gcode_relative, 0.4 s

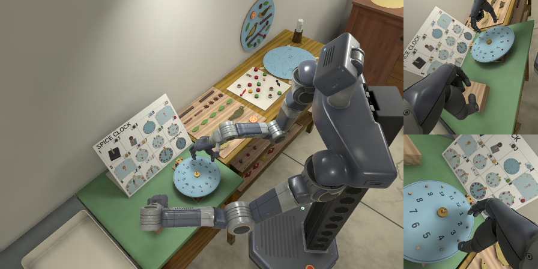R 498 -92 94, 1 0 -100, 98 -18 1, 70, tips 15 3 125, 24 86 126, 6 90 126, -10 40 66, -21 39 59. L 616 220 157, 0 0 -100, -14 99 0, 9, tips 17 -30 106, 18 -64 108, 7 -44 74, -10 -40 66, -21 -39 60. Base. Camera 353 739 1296, 11 -62 -77, -99 -9 -7

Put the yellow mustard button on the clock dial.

T1 G91 G1 X-36.1 Y-84.5 Z-5.9 A0.0 B0.3 C9.1 S40.6
T1 M100 (thumb) 0.0 11.2 0.0
T1 M100 (index) 0.0 -11.4 0.0
T1 M100 (middle) 0.0 -11.2 0.1
T2 G91 G1 X-0.1 Y-0.3 Z0.1 A0.0 B0.0 C0.0 S9.2
